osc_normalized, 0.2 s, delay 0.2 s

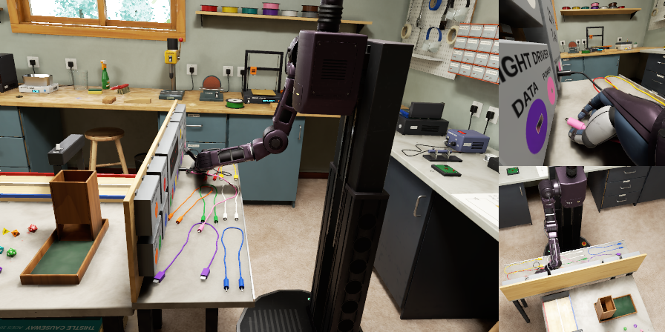R 456 -343 12, 60 -38 -70, -46 -88 8, 11, tips 14 23 104, 13 57 105, 6 36 63, -8 34 56, -18 33 50. Base. Camera 355 1063 611, -9 -92 -38, -100 8 6

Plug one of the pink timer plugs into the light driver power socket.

[0.000, -0.004, 0.000, -0.008, 0.000, 0.000, 0.68, -0.009, -0.003, -0.004, 0.000, 0.000, 0.000, 0.000, 0.000, 0.000, 0.000, 0.000, 0.000, 0.000, 0.000, 0.000, 0.000, 0.000, 0.000]
